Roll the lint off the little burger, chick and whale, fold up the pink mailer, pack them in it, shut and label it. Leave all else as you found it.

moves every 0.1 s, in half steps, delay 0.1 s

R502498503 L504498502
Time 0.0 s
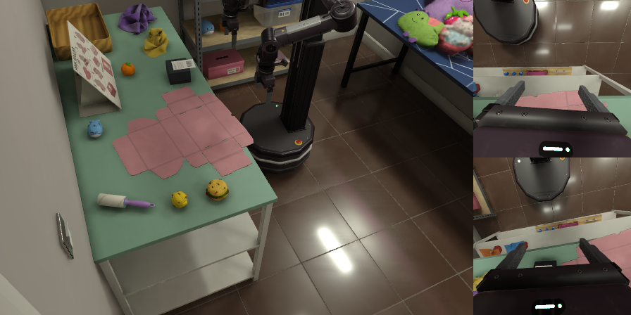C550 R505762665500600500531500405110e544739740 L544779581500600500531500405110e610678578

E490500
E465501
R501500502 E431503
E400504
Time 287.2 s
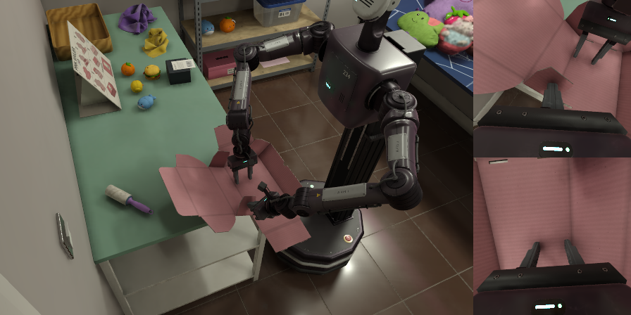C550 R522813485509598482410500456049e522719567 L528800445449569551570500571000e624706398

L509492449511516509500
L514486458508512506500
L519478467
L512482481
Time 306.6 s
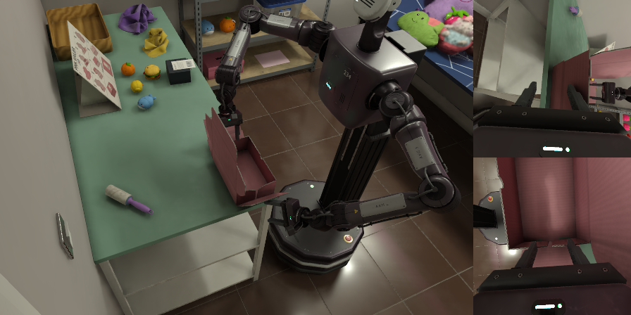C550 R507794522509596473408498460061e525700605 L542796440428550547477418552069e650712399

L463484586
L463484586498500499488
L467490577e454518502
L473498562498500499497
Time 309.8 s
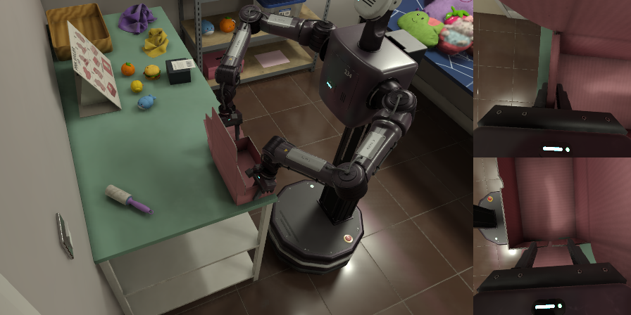C550 R507794522509596473408498460061e524700604 L532811463472595488460500592017e594722415

L504510495
L503508497
hold
hold
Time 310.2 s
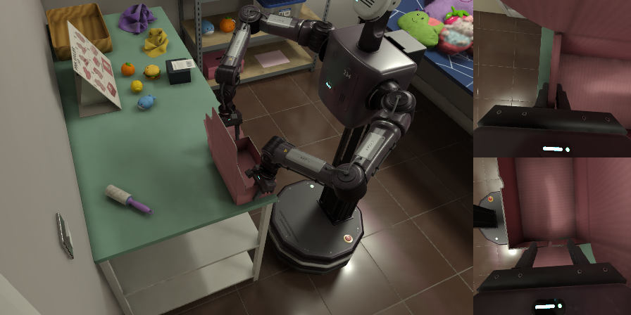C550 R507794522510596473408498460061e525700605 L532811463472595488460499591014e594722415

L503508499498502499490
hold
hold
R506498507
R509464510503506497494
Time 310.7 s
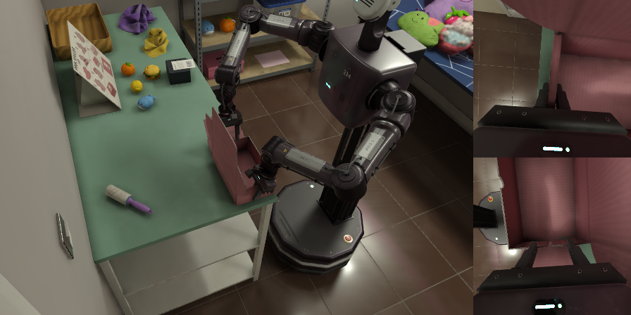C550 R507794522510596473408498460061e525700605 L532811463473595488460500591013e594722415

R521436522499536493500 L502510501497500501497
R536420542495566487500
R542416553491568481500
R536420557487554475500
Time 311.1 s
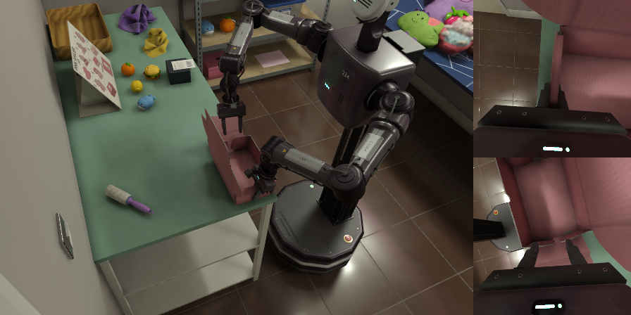C550 R511782527508595470401504486055e530697616 L532811463473596489461500592009e594722415

R519438571481534468500
R503460584478518460500
R488484593477510453500
R477504593476508448500
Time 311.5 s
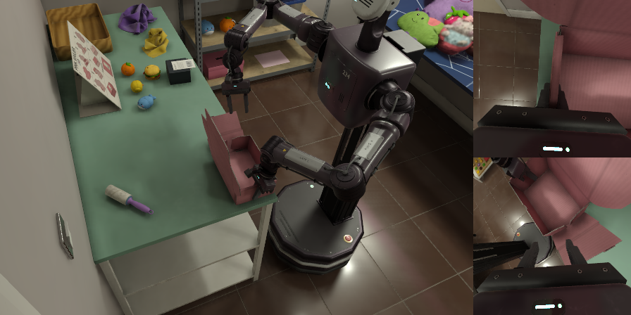C550 R516768543519587455405527512055e547698634 L532811463473596488461500592009e594722415

R469528582478524449500
R461546566483542453500
R459558545487558460500
R457562525491570470500
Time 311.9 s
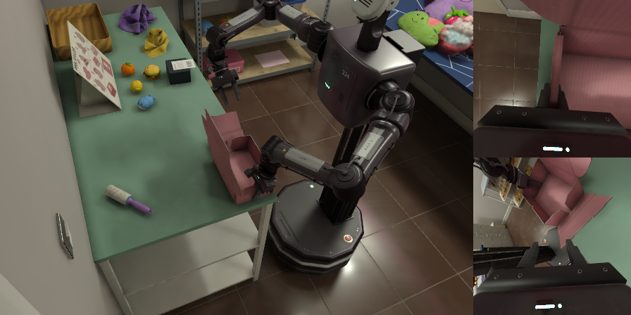C550 R509774561538567436425562521055e549701635 L532811463473596488461500592009e594722415

R459562515492574479500
R461554509489574484500
R461548500488572488500
R462546488487566490500
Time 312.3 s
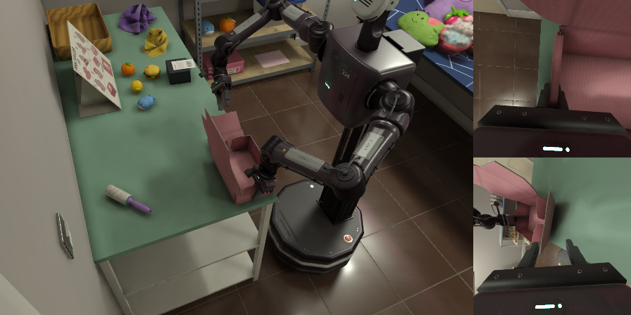C550 R499787566510556418457577547055e558703641 L532811463473596488461500592009e594722415

R469548456492542494500
R477550431
R487532444499504502500e454522471
hold
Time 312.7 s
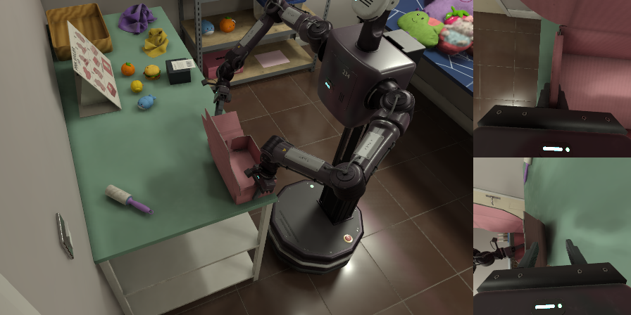C550 R492798558487551415477582553055e554706639 L532811463473596488461500592009e594722415

hold
R504498500
hold
hold
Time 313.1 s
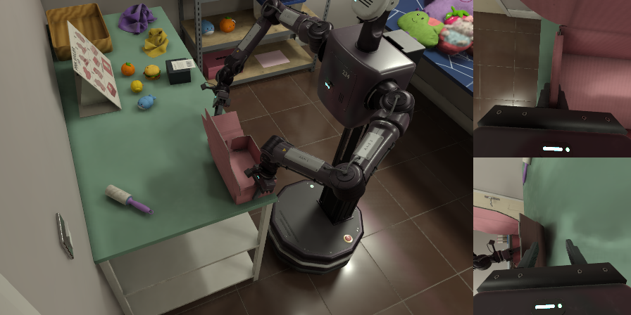C550 R492800556486551415477582553055e552707637 L532811463473596488461500592009e594722415

hold
R502498496
hold
hold
hold
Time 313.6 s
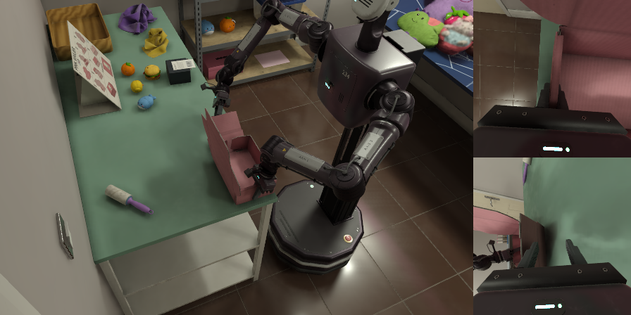C550 R492799555486551415477582553055e552707637 L532811463473596488461500592009e594722415

L502504496501498503495
L499502497
L499506497
L502514496499500502500
L503522497
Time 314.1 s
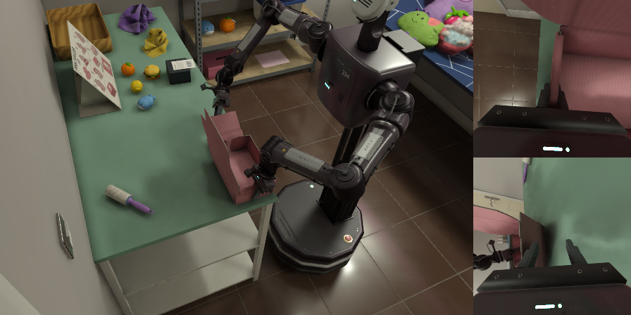C550 R492800555486551415477582553055e552707637 L531811463473596489461500592009e594722415

L503530497
L503538497
L503542497499500502505
L504526495
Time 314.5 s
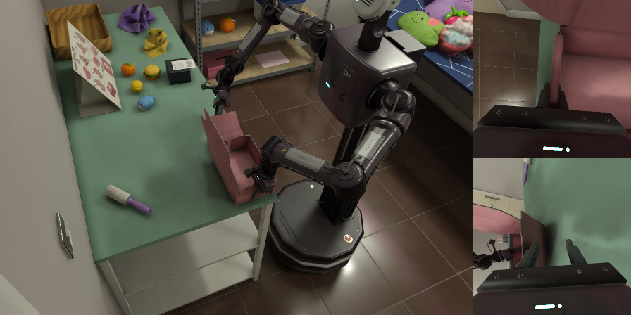C550 R492799555486551415477582553055e552707637 L531811463473596488461500592009e594722415

L504510495
L504506495e501496498
hold
hold
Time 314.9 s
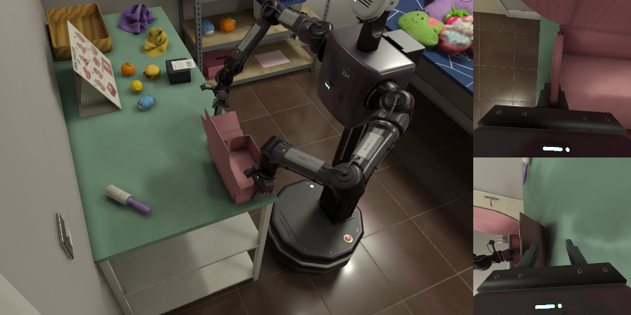C550 R491800555486551415477582553055e552707637 L531811463473596488461500592009e594722415

hold
hold
hold
R502500505500500500497
R504500506500502500515
